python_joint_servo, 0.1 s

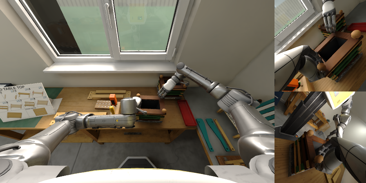R joints 50 46 -47 77 116 -88 -108, 608 -207 195, 5 33 -94, -71 68 20, 23, tips 15 30 134, 25 70 135, 6 69 135, -11 64 132. L joints 37 28 -72 126 8 -93 73, 480 -4 196, 0 0 -100, -96 27 0, 22, tips 15 -32 134, 25 -71 135, 6 -70 135, -12 -66 131. Torso joints 851. Base. Head 0 49. Camera 135 -2 787, 66 0 -75, 0 -100 0
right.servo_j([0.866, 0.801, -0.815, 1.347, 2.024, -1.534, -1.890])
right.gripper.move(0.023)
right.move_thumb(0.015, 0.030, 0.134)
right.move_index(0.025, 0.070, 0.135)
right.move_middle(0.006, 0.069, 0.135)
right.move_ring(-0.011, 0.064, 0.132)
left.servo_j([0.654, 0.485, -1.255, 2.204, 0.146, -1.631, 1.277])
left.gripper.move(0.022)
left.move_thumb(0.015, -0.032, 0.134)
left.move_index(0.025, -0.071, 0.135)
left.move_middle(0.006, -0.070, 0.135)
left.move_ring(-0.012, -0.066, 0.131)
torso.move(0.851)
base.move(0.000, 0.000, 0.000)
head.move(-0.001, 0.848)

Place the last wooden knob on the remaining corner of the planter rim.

right.servo_j([0.866, 0.801, -0.815, 1.349, 2.024, -1.534, -1.890])
right.gripper.move(0.008)
right.move_thumb(0.013, 0.047, 0.129)
right.move_index(0.023, 0.060, 0.132)
right.move_middle(0.006, 0.063, 0.132)
left.servo_j([0.654, 0.485, -1.254, 2.205, 0.146, -1.631, 1.277])
left.gripper.move(0.007)
left.move_thumb(0.014, -0.054, 0.127)
left.move_index(0.023, -0.056, 0.130)
left.move_middle(0.007, -0.063, 0.133)
left.move_ring(-0.012, -0.067, 0.131)
head.move(-0.004, 0.848)
